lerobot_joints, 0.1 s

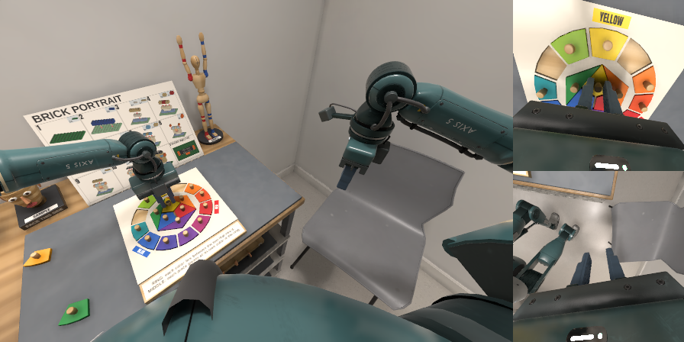R joints 62 69 -51 126 -90 106 9, 352 -291 205, 0 0 -100, 71 -70 -1, 28. L joints 88 31 -109 83 -90 70 74, 516 161 51, 1 0 -100, 37 -93 0, 18. Torso joints 402. Base. Camera 108 -20 532, 69 -17 -71, -24 -97 0
{"right_j1.pos": 62.0, "right_j2.pos": 68.9, "right_j3.pos": -50.5, "right_j4.pos": 126.3, "right_j5.pos": -89.9, "right_j6.pos": 106.2, "right_j7.pos": 8.7, "right_grip.pos": 25, "left_j1.pos": 87.9, "left_j2.pos": 30.9, "left_j3.pos": -108.8, "left_j4.pos": 83.0, "left_j5.pos": -89.8, "left_j6.pos": 69.7, "left_j7.pos": 74.3, "left_grip.pos": 16, "t1.pos": 402.0, "forward.pos": 0.0, "left.pos": 0.0, "turn_left.pos": 0.0}

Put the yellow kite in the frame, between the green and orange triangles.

{"right_j1.pos": 62.0, "right_j2.pos": 68.9, "right_j3.pos": -50.5, "right_j4.pos": 126.3, "right_j5.pos": -89.9, "right_j6.pos": 106.2, "right_j7.pos": 8.7, "right_grip.pos": 25, "left_j1.pos": 88.1, "left_j2.pos": 30.9, "left_j3.pos": -108.7, "left_j4.pos": 83.1, "left_j5.pos": -89.7, "left_j6.pos": 69.8, "left_j7.pos": 74.3, "left_grip.pos": 24, "t1.pos": 402.1, "forward.pos": 0.0, "left.pos": 0.0, "turn_left.pos": 0.0}
